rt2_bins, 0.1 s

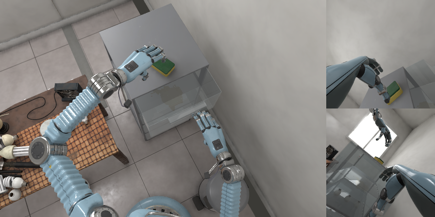R 556 -24 795, 35 32 -88, 66 58 48, 108, tips 16 23 126, 25 155 127, 6 154 127, -11 156 122, -28 156 103. L 662 232 1026, 27 -12 -95, -85 43 -30, 84, tips 16 -39 127, 25 -139 127, 6 -139 127, -11 -140 122, -27 -143 106. Camera 229 39 1899, 31 11 -94, 32 -95 0

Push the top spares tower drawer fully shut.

0 140 140 127 128 128 128 0 128 128 128 128 128 128 128 128 128 128 128 128 128 128 128 122 128 132 126 123 129 57 128 128 128 128 128 128 128 128 128 128 128 128 128 128 128
